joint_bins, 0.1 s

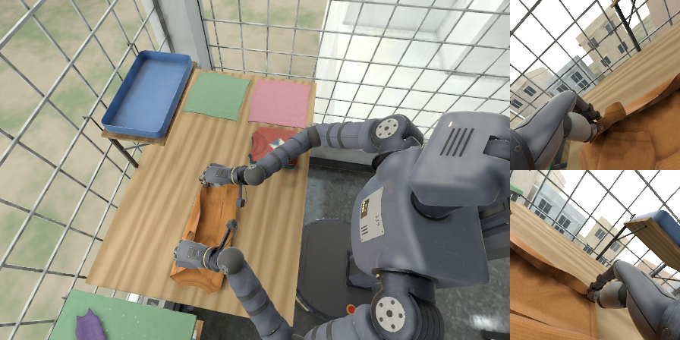R joints 39 26 -54 101 -8 -64 61, 644 -96 29, 49 1 -87, 87 2 49, 0, tips 15 43 125, 23 50 126, 8 52 127, -12 47 121, -27 48 110. L joints 33 26 -34 108 7 -72 39, 629 157 66, 36 -1 -93, -93 2 -36, 0, tips 15 -39 125, 23 -52 126, 3 -49 125, -13 -47 122, -28 -49 109. Torso joints 619. Base. Camera 364 259 934, 11 -44 -89, -98 -20 -2

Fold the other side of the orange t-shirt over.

128 128 128 128 128 128 128 0 128 128 128 128 128 128 128 128 128 128 128 128 128 128 128 124 132 126 132 125 133 132 0 128 128 128 128 128 128 128 128 128 128 128 128 128 128 128 127 128 128 128
